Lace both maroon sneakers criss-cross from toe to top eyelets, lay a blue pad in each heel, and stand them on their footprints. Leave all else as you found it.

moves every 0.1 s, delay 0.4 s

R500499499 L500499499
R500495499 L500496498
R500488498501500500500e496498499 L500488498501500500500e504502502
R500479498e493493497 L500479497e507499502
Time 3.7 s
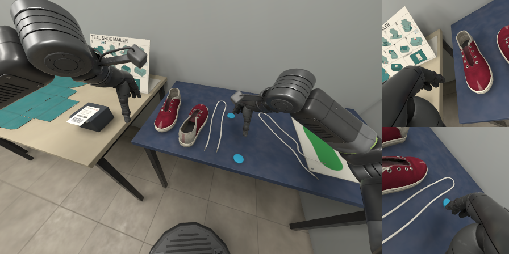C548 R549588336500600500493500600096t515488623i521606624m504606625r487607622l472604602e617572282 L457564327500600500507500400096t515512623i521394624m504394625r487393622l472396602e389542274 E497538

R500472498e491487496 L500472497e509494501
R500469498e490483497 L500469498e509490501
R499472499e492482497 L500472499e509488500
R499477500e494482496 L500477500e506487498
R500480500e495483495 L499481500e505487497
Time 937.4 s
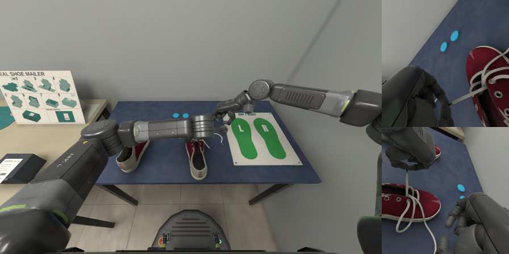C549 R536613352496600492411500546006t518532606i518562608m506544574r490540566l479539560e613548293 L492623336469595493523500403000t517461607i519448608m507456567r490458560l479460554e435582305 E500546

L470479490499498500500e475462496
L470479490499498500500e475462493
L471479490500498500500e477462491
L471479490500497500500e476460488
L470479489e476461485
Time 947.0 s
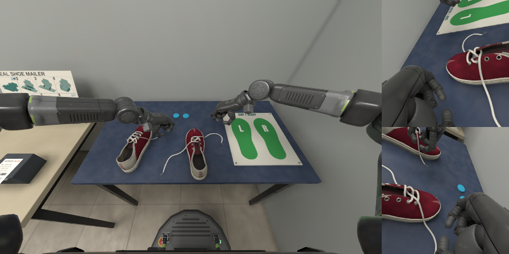C549 R536613352496600492411500546006t518532606i518562608m506544574r490540566l479539560e613547293 L472621343507600494425501434006t517468607i518438608m506456574r490460566l479461559e391542288 E500546

L501497502500505501500
L500498501
L500498501500501500500
hold
hold
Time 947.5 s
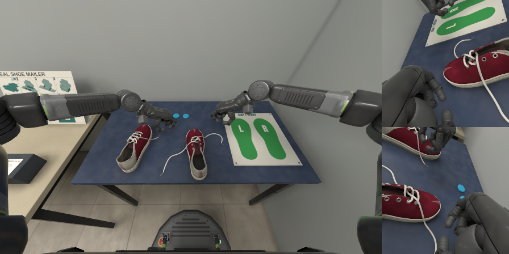C549 R536613353496600492411500546006t518532606i518562608m506544574r490540566l479539560e613548293 L473619347505600493413501450006t517468607i518438608m506456574r490460566l479461559e393547291 E500546

hold
R503509500497497501500 L509496499497500499500
R506521502494494503500 L519493500494500497500
R510534505490491504500 L527491502491500496500
R512541507488489504500 L529490502490500495500
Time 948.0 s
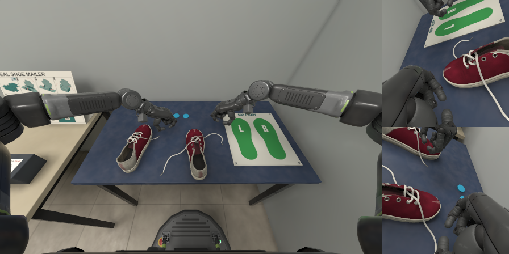C549 R536613353496600492411500546006t518532606i518562608m506544574r490540566l479539560e613548293 L473619348505600492412500452006t517468607i518438608m506456574r490460566l479461559e394548291 E500546

R513544507487488504500 L525490501492500495500
R513544506487488504500e467535519 L518493500494500497500
R512541505488488504500e461533519 L510495499497500498500e509499505
R510537505490490504500e455532519
R508528504492492503500
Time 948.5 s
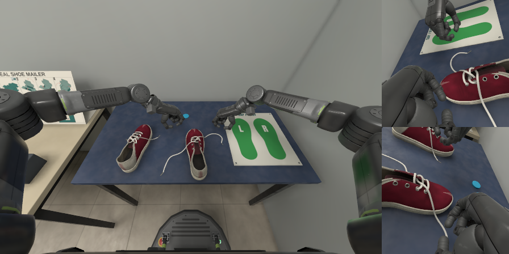C549 R540627354494597477406502533006t518532606i518562608m506544574r490540566l479539560e609558297 L483616348511597480412500452006t517468607i518438608m506456574r490460566l479461559e400550296 E500546

R506520502495494502500
R504510501497497500500
R502504500
hold
hold
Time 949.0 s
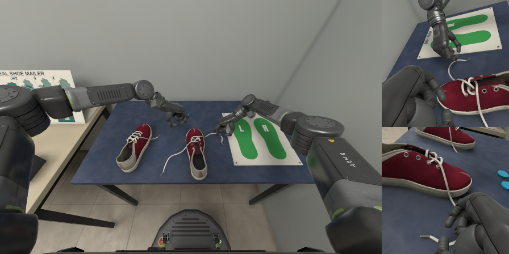C549 R545645356493591458401500516006t518532606i518562608m506544574r490540566l479539560e590574305 L487614348513596476412500452006t517468607i518438608m506456574r490460566l479461559e403549298 E500546

hold
R500507498
R500515498
R500516498
R500510499
R500505498
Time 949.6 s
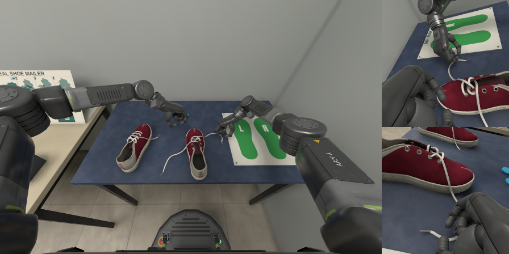C549 R546647357494590457401500514006t518532606i518562608m506544574r490540566l479539560e583577306 L487614348513596476412500452006t517468607i518438608m506456574r490460566l479461559e403549298 E500546

hold
hold
Rt500503500i500498500
Rt500505500i500495500
hold
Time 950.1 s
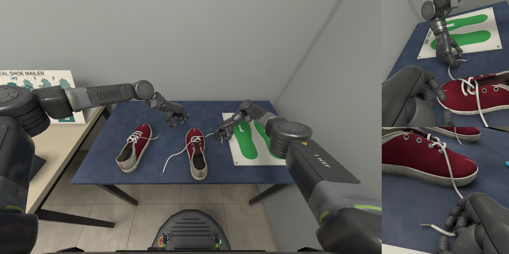C549 R546653356494590457401500515006t518532606i518562608m506544574r490540566l479539560e577582307 L487614348513596476412500452006t517468607i518438608m506456574r490460566l479461559e403549298 E500546

Ri500495500
Ri500495500
Rt499502500
Rt499502500i500495500
Rt499503500
Rt500504500i501495499
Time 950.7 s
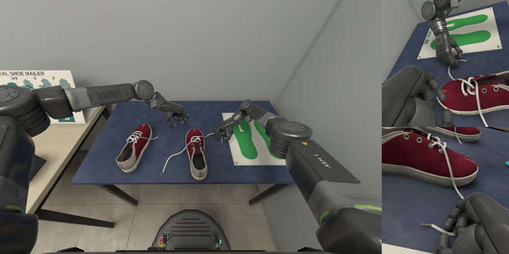C549 R546653357494590457401500515000t518536606i519556608m506544574r490540566l479539560e577582307 L487614348513596476412500452006t517468607i518438608m506456574r490460566l479461559e403549298 E500546

Rt500504500i501495499
Rt500504500
Rt500501499i500498499
Rt500504497i501495496m500500498r500500498l500500498
Rt500505497m500500497r500500497
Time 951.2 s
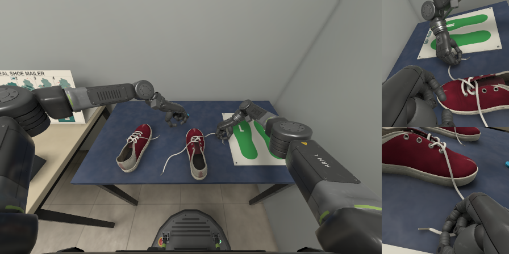C549 R546653357494590457401500515000t518539607i519552608m506544574r490540566l479539560e577582307 L487614348513596476412500452006t517468607i518438608m506456574r490460566l479461559e403550298 E500546

Rm500500497l501500497
Rm500500497r500500497
Rm500500497r500500497l500500498
Rm500500497l500500498
Rm500500497r500500497l500500498
Rm500500497l500501498
R500492498501501500500m500500497r500501498l500501498 L499499500499500500500
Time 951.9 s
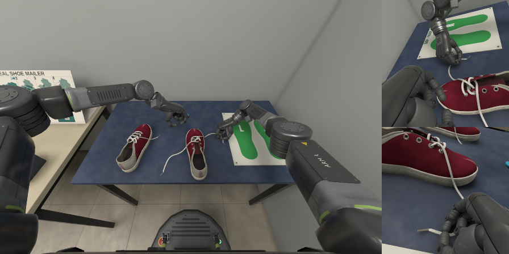C549 R546653357494590457401500515000t518539607i520551608m506544571r491540563l479539557e577582307 L487614348513596476412500452006t517468607i518438608m506456574r490460566l479461559e403549298 E500546

R500480498501503500500m500501498 L499499501497499499500
R500471498502507499500t500504498r499501499l500501499 L499498501496499498500
R498474496503513497500i500496498m500500501r499502499e547475487
R496480494503518495500r499501500l500500501e545475484 L500499499
R495485492503520495500m500499502r500500501e539478483
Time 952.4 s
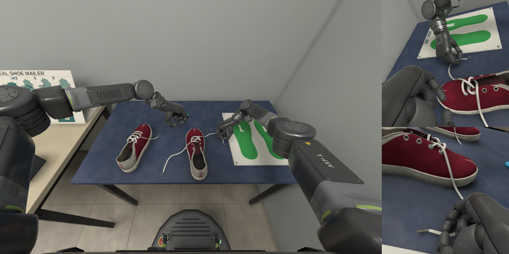C549 R546652356494590457401501515000t518539607i520551608m506544565r491540559l479540553e579581306 L487614348513596475412500452006t517468607i518438608m506456574r490460566l479461559e404550298 E500546

R495486493504520496500t500503498m500500502e532480485
R495487494504520496500r500500501
R495487494504520496500l501500501
R495487494504520495500m500500501r500500501
R495487495504519495500
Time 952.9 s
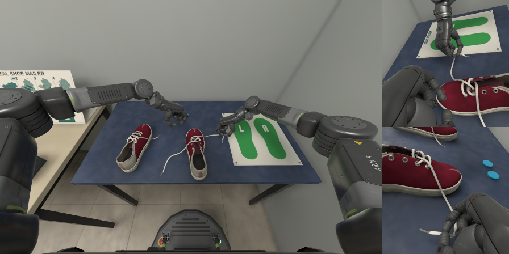C549 R545642355490593464409506540000t518539607i519551609m506544566r490541559l478541554e601570300 L487614348515595473413500451006t517468607i518438608m506456574r490460566l479461559e404551298 E500546

R495487495504520495500
R495488494504520495500t500504498
R495487494504520495500e500470499
R495487494503520495500e499478499
R495488494503520495500i501496497e501492498
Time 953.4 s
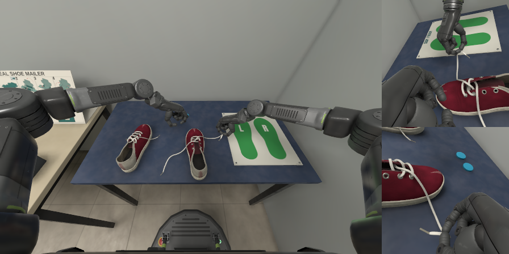C549 R542636353487596475428508569000t518539607i519551608m506544568r490541561l479541555e612558294 L487614348515595473413500451006t517468607i518438608m506456574r490460566l479461559e404551299 E500546

R495487495504521495500t500505498m500500499r500500499l500500499e503500497
R495488495504521495500i501495497r500501498
R495488495504520495500m500500498l500500498
R494488495504520495500m500501498r500501498
R492488494505520495500t500505497
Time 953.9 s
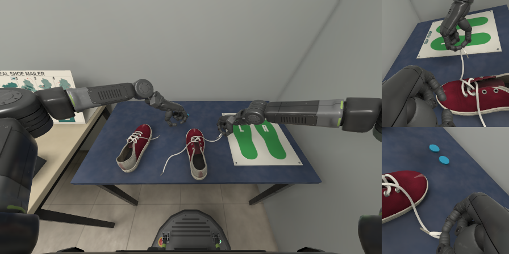C549 R540630351488598485456508589000t518539607i519551608m506544568r490541561l479541555e613546293 L487614349515595473413500451006t517468607i518438608m506456574r490460566l479461559e404551299 E500546

R490488492505520495500l500501499
R485490487504519495500m500500499
R477494479503516496500e473498520
R471499475502512497500e471500521
R472503476t500504498e472503518
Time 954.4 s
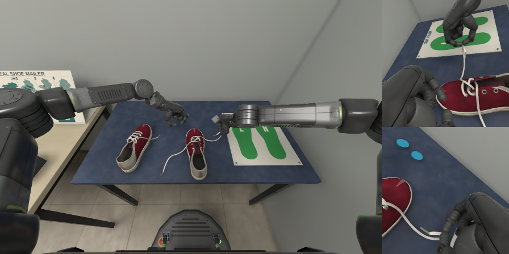C549 R538625348493600496490503599000t518539607i519551609m506545565r490542558l479541553e612547294 L487614349515595473413500451006t517468607i518438608m506456574r490460566l479461559e404551299 E500546

R480504483i501496497m500500501
R491502490t500503498r500500501l501499501
Rm500499502r500499502l501499502
Rm500499502
hold
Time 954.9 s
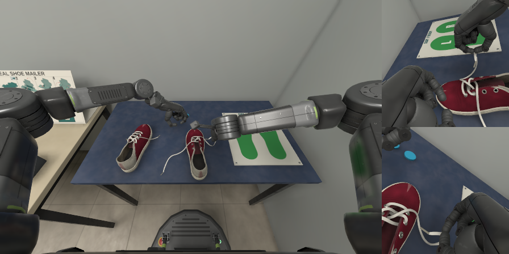C549 R527624339498600501510499599000t518539607i519551609m506545564r490542558l478542552e600547303 L487614349515595473413500451006t517468607i518438608m506456574r490460566l479461559e404551299 E500546

Rm500500502l500500501
hold
R500499500
hold
hold
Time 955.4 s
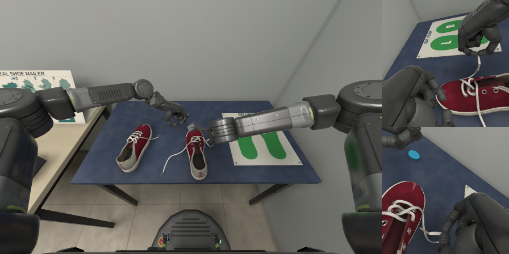C549 R525624337498600501510500599000t518539607i519551608m506544567r490541560l479540554e597548304 L487614349515595473413500451006t517468607i518438608m506456574r490460566l479461559e404551299 E500546

Rr500500501
hold
hold
hold
hold
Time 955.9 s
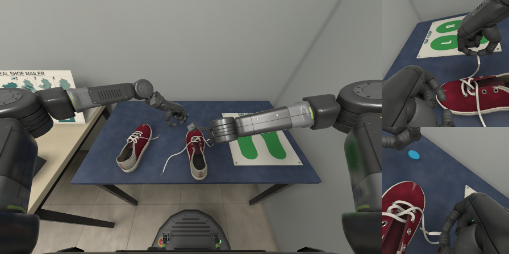C549 R525624337498600500510500599000t518539607i519551608m506544568r490541560l478540555e598548304 L487614349515595473413500451006t517468607i518438608m506456574r490460566l479461559e404551299 E500546

R500499500500496499500
R499498501500492498500
R498498502501487496500
R497497502501484495500
R497498502501483495500
R497497502500483495500e502491498
